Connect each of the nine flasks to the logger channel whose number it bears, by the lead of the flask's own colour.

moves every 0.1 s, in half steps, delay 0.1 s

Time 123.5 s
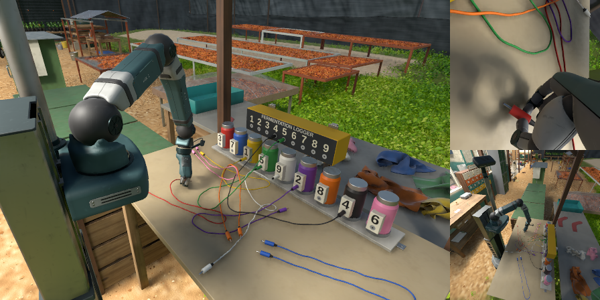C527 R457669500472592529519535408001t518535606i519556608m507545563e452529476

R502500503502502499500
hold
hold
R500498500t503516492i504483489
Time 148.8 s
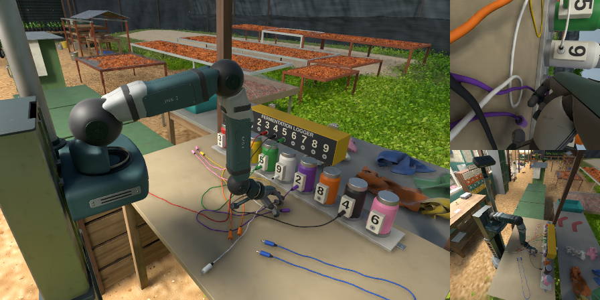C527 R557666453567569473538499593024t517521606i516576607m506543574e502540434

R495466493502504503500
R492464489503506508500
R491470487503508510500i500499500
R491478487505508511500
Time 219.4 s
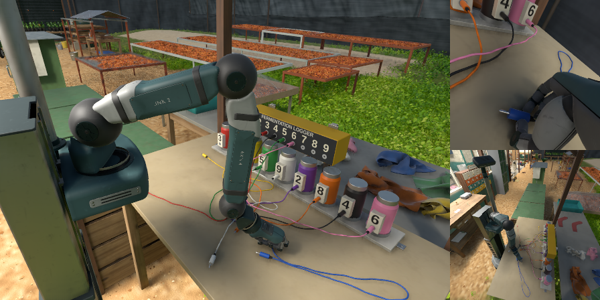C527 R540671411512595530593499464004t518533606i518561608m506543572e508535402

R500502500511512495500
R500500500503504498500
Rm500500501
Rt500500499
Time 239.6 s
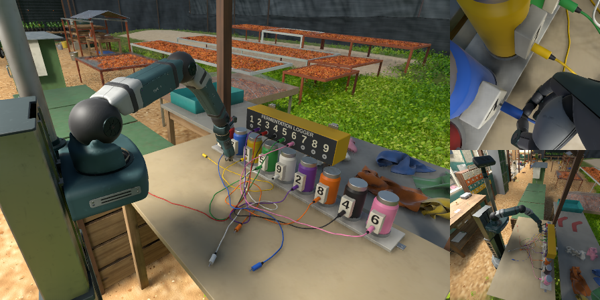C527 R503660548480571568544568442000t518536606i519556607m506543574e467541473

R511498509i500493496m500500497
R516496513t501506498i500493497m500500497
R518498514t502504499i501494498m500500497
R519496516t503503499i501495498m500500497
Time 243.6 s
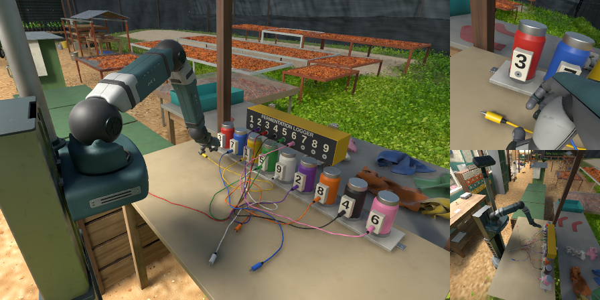C527 R481658549473589537581500558021t517522607i517572608m507544574e458534475

R497518502
hold
hold
hold
R500500500
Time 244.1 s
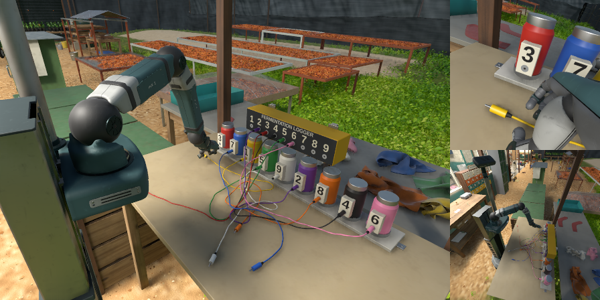C527 R480662550473589537580499560021t517522607i517572608m507544574e458537476

R498502511497494495500t501505500i501495500
R492506530490482490500
R487508541485476486500t500505500i500495500
R487508541482472486500i500498500
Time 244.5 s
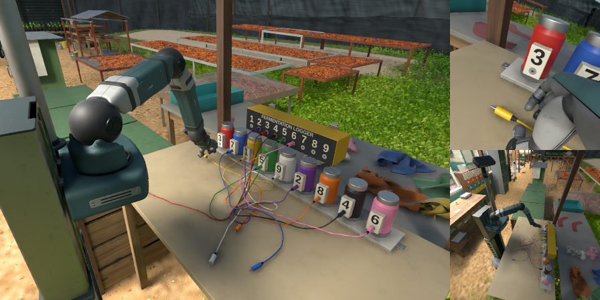C527 R478664555476593528573498568014t518526607i517567608m507544574e457540477

R492514533486478488500
R496526518t500501498i501496498
R497530507499498498500t500500499i500500499
R498528501
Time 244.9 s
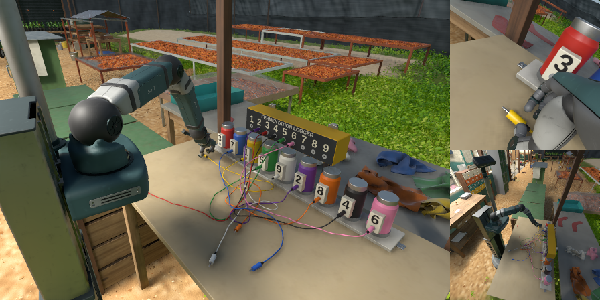C527 R477668559478596520566499575011t517528606i518564607m507544574e456545479

R500520500
Rt500500501i500500501
hold
hold
hold
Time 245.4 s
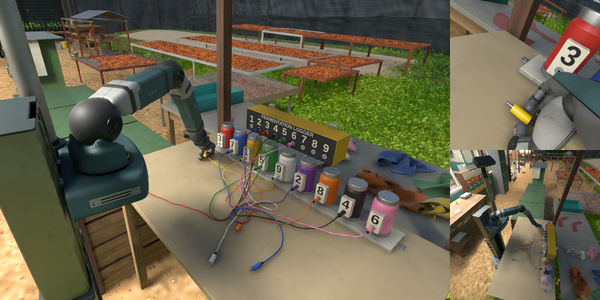C527 R477671559478596520566499575012t517528606i517566608m507544574e456548479

Rt500505500i500495500
hold
R502502499i501495500
Ri501495500
R500502500i501495500
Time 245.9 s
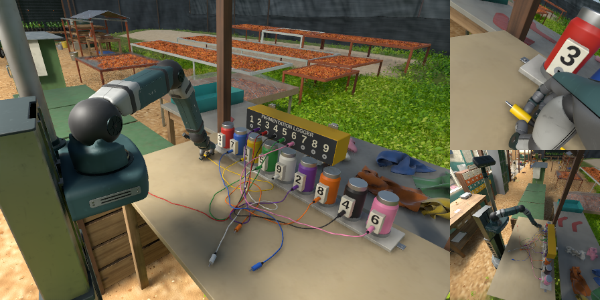C527 R477671559478596520566499575005t518533606i518561608m507544574e456548479

Rt500500499i500496498
Rt501510494i502490493m500500498
Rt502518490i503483488m500500497
Rt502515492i503486491m500500497
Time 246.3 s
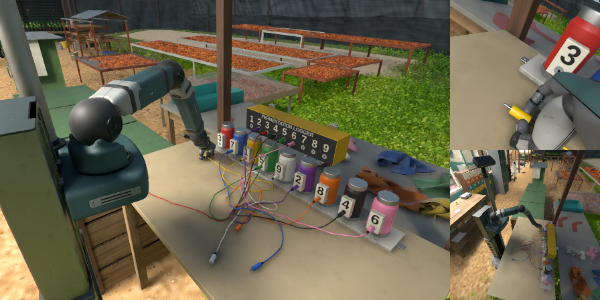C527 R477672559478596520566499575001t518534605i519557606m507544572e456549479

Rt502512495i502488494m500500497
Rt502508497i501491496m500500497
Rm500500497
Rm500500497
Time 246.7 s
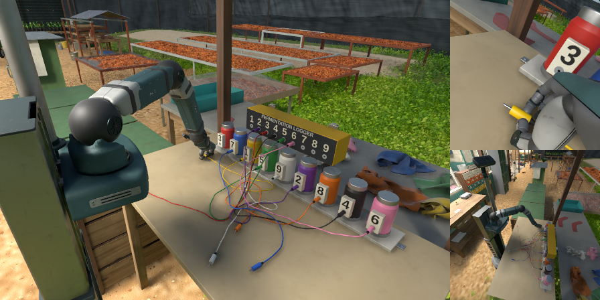C527 R477671559478596520566499575001t518534605i519557607m507544569e456549479

hold
Rm500500497
hold
Rm500500497
hold
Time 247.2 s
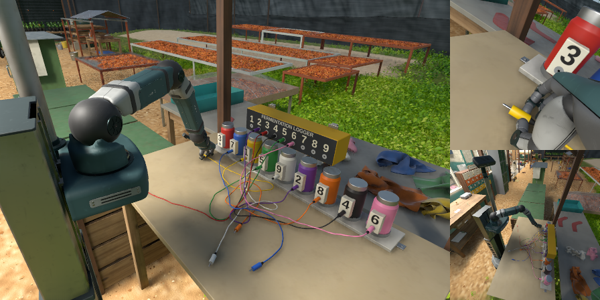C527 R477671559478596520566499575001t518534605i519557607m507544564e456549479

hold
R499484498
R495468493498496497500
R484462474489484491500
R472468454480472485500
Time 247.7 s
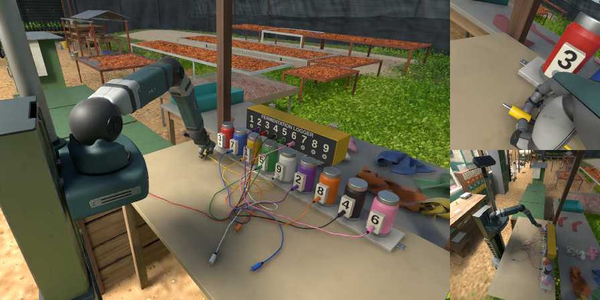C527 R476667558480596518563499577001t518534605i519557608m507544563e455542478

R463474441474462481500t501510495i501489494m500501499
R457480432471454479500t502512494i502487493
R455486429469450480500t502514492i503485491m500501500
R455490429470450482500t502516491i503484490
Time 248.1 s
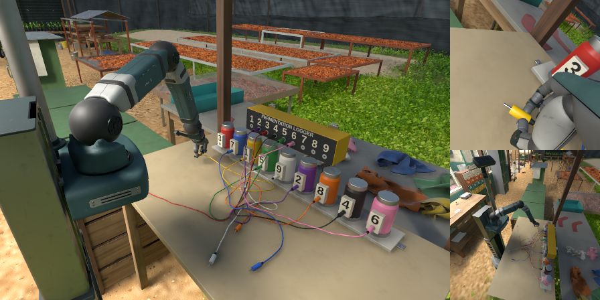C527 R469662543492600494538508592002t518534605i518557608m507545562e451530476

R455496426471450484500t502518489i504482488
R453502423474448484500t503520488i504481486
R452510421475448486500
R452516421475448489500
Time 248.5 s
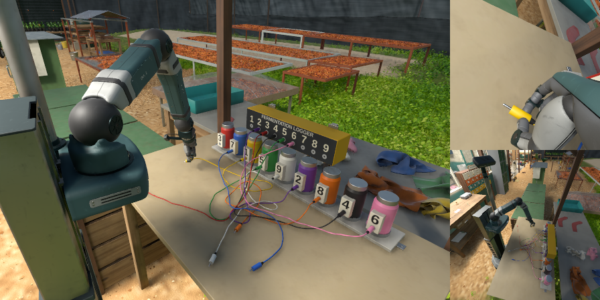C527 R460662526511596476503524597001t518535605i519557607m507545563e446523474

R455520426479452491500
R460522433483460493500
R465520447487470495500t503518490i504482488
R468520459492480499500t502514493i503485491m500500499
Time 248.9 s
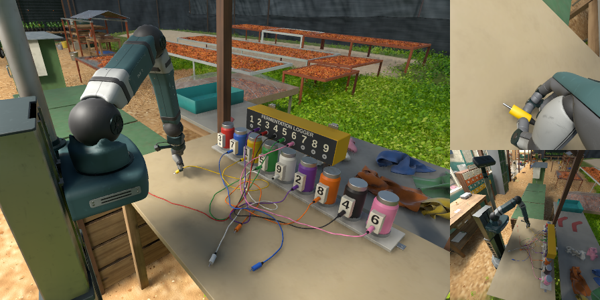C527 R451666510527591468473539588001t518535605i519557607m507545563e442523475

R474516470497488500500t502510495i502489494m500501498
R482512481t501508496i502491495
R490506490498498501500m499500500
R498502497498500501500t501508496m500499501
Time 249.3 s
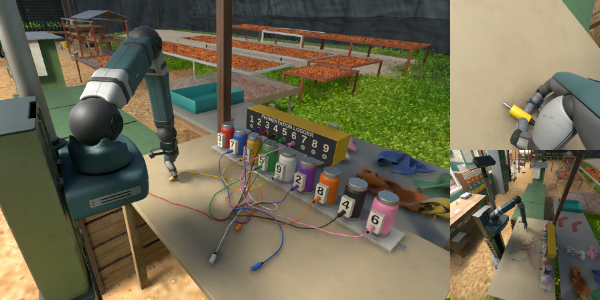C527 R447669505531590469467541585002t518535605i518557608m507546561e440524476

Rt501511495i502488493
Rt502513493i503486491
Rt501511495i502489494
Rt501504498i501496498
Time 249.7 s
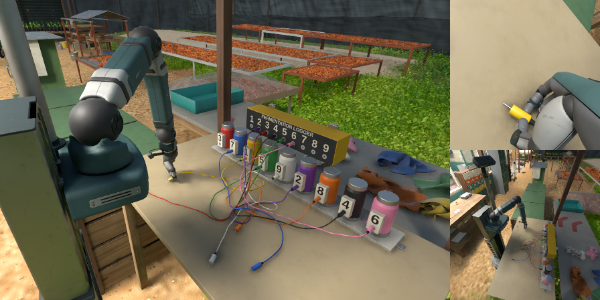C527 R446669504531590469467541585002t518535605i518557608m507545562e440524476

R502500499t500499500i500501500
R500498500t500497500i500503500
R501496502t500495500i500505500
R503490500t499487501i499515499m500499505
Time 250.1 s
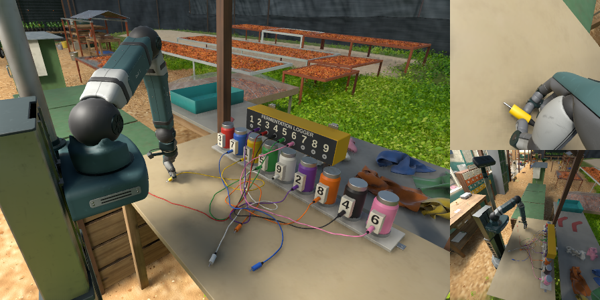C527 R446668504531590468467541585004t518533606i518559608m507545562e440524476

R503484500t498489500i498513499m500498507
R502476499500502500500t499494500i499508500m500498508
R500470500498506501500i499501500m500500506
R501474502495514503500m500501505
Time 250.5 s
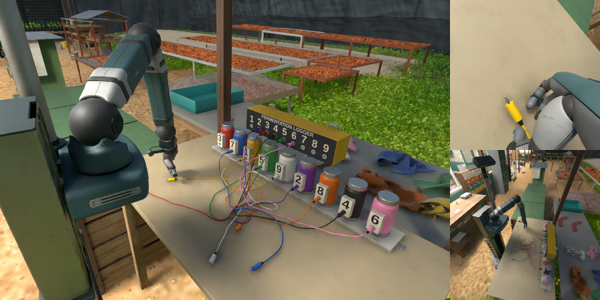C527 R446664504530590468468541585021t517521606i517573607m507543570e439519474

R504480502492522506500
R504486502490528507500
R502490503489532508500
R502492503489536508500
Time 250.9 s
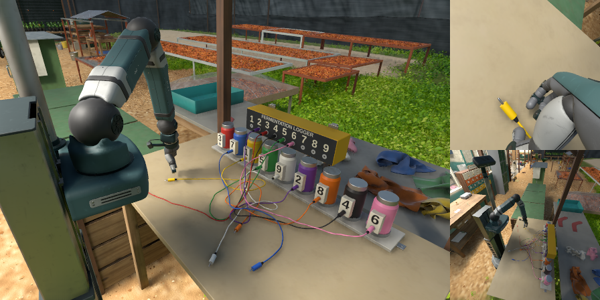C527 R447660504519589458481545587021t517522606i517572607m507544574e440517473

R504492502487540509500
R504494502484546509500
R504496502483550507500
R504494502482554506500
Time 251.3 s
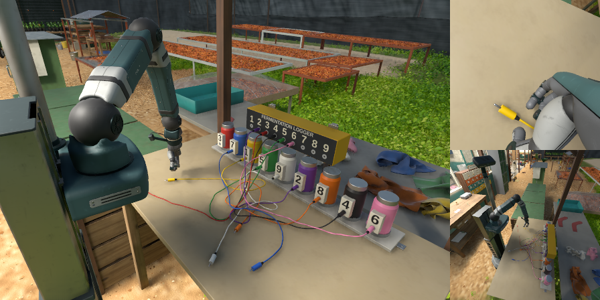C527 R446659504497584446506554584021t517522606i517572607m507544574e443519473

R504494502479558505500
R504494502478560503500
R505494504478560501500
R502494503477560499500
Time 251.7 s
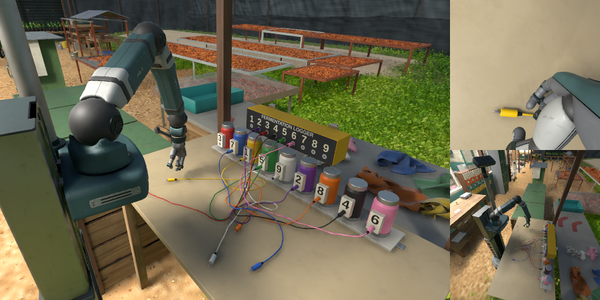C527 R446657505473576441534565568021t517522606i517572607m507544574e444521474

R502494503476558497500
R502492503474558494500
R502492503474558491500
R502492503475558489500
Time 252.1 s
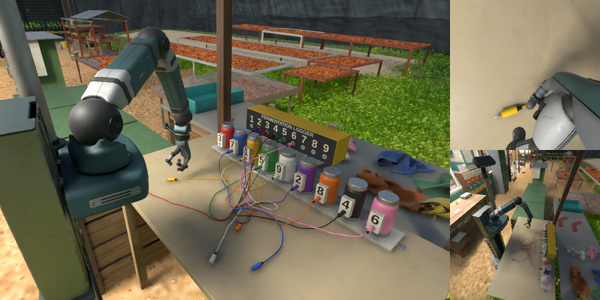C527 R446655506448566446559574533021t517522606i517572607m507544574e446525475

R501494504474556487500
R500494503471556484500
R501492504470554482500
R501492504469552480500
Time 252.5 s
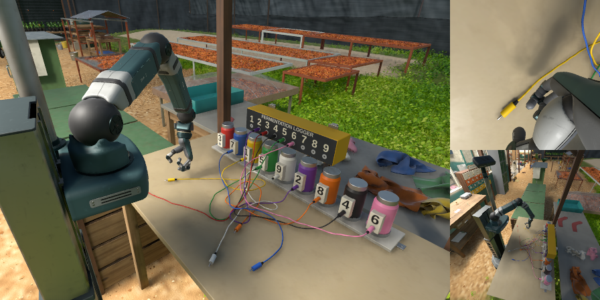C527 R446653507432562461572568483021t517522606i517572607m507544574e447530477

R501492504469552478500
R501492504469550473500
R501492504468548472500
R502494503466546470500
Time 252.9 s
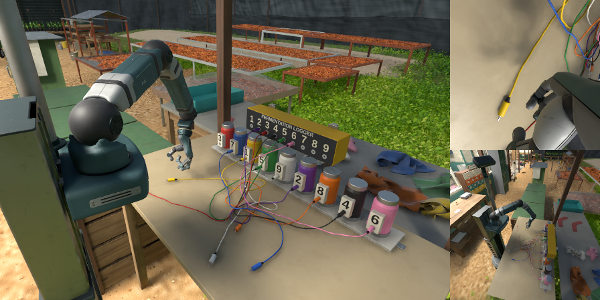C527 R446652509431567473567545442021t517522606i517572607m507544574e447536479

R502494503468544469500
R501498504470538468500
R498504504472532471500
R496514501478524476500
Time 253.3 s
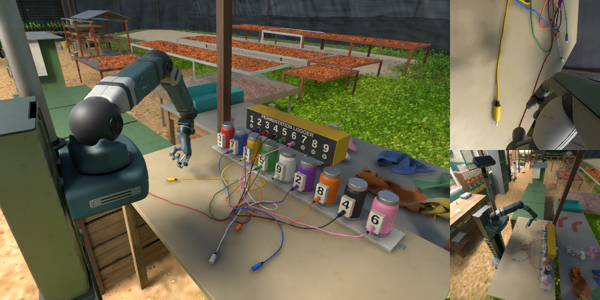C527 R447651510441577476552513415021t517522606i517572607m507544574e445545482

R496524498484516482500
R496530498490508490500
R496528498498502497500
R496518498
